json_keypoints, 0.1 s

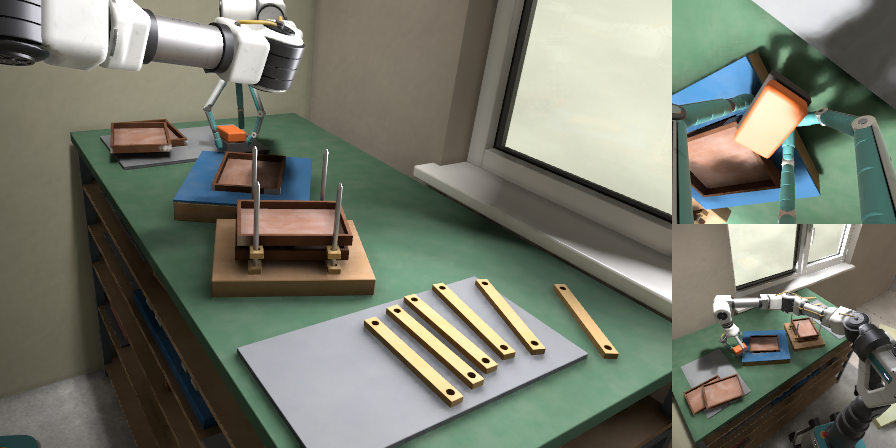R 538 -485 860, -20 -2 -98, 45 -89 -8, 36, tips 0 -45 198, 6 12 194, -8 11 195. Base. Camera -730 -481 1290, 88 -17 -44, -15 -98 8
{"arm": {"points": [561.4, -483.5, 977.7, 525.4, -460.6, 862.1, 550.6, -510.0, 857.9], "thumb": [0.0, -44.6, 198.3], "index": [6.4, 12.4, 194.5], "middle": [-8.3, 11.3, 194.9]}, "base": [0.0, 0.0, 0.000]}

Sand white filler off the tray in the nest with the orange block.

{"arm": {"points": [550.7, -499.1, 975.1, 518.1, -482.8, 858.9, 536.6, -518.9, 855.8], "thumb": [0.0, -4.7, 188.5], "index": [8.4, -11.9, 190.3], "middle": [-9.3, -10.7, 190.8]}, "base": [0.2, 0.1, 0.001]}
